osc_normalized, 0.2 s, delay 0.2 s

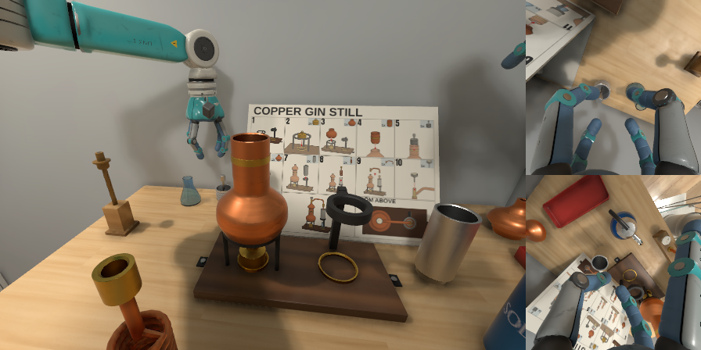R 500 -100 331, -1 0 -100, -51 86 0, 13, tips 0 -13 123, 95 0 110, 0 13 123, -96 0 109. L 521 431 161, 0 -1 -100, -99 -11 0, 50, tips 0 31 123, 32 0 123, 0 -32 123, -31 0 123. Base. Head 32 24. Camera 155 49 325, 77 48 -41, 53 -85 0

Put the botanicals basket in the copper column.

[0.000, 0.000, 0.000, 0.000, 0.000, 0.000, 0.80, 0.000, 0.000, 0.000, 0.000, 0.000, 0.000, 0.000, 0.000, 0.000, 0.000, 0.000, 0.000, 0.067, 0.014, -0.112, 0.000, 0.000, 0.000, 0.21, 0.000, 0.000, 0.000, 0.000, 0.000, 0.000, 0.000, 0.000, 0.000, 0.000, 0.000, 0.000, 0.000, 0.000, 0.000, 0.000, 0.000]
